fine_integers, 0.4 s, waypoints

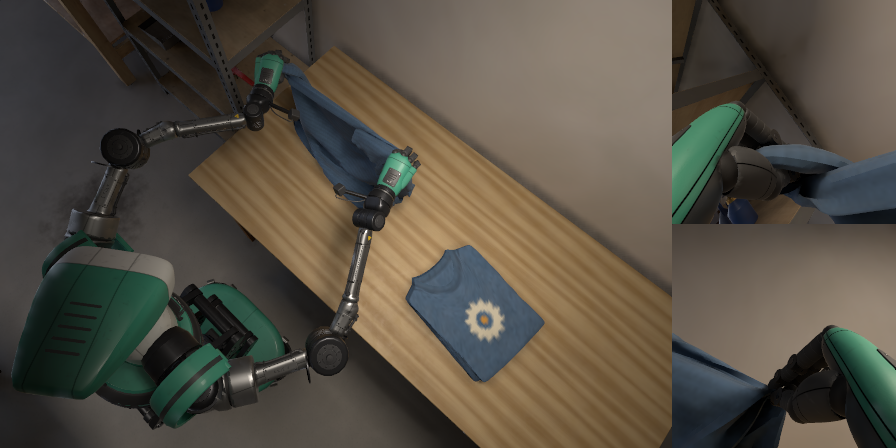R 818 -176 1123, 76 17 -63, 62 13 77, 0, tips 14 41 125, 22 51 126, 4 51 126, -13 47 121, -27 49 109. L 815 266 1120, 68 38 -63, -55 -31 -77, 0, tips 18 -40 124, 22 -53 126, 4 -47 125, -12 -47 122, -28 -49 109. Base. Camera 330 -389 2077, 23 21 -95, 68 -73 0
81788,-17640,112297,15283,18985,9032,0,1411,4123,12451,2194,5079,12583,409,5086,12615,-1259,4734,12114,-2717,4916,10934,81481,26600,111997,-19979,11757,-5559,0,1769,-4049,12448,2217,-5295,12645,437,-4708,12467,-1247,-4727,12181,-2799,-4896,10871,0,0,0

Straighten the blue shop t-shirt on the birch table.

79427,-17424,107009,16047,19948,7842,0,2174,8634,9490,1764,2334,11099,501,3608,11747,-1260,4729,12114,-2754,4945,10932,79249,26871,106790,-22036,10869,-4545,0,2227,-8555,9571,1780,-2298,11078,550,-3586,11806,-1247,-4722,12182,-2796,-4900,10870,1,5,0
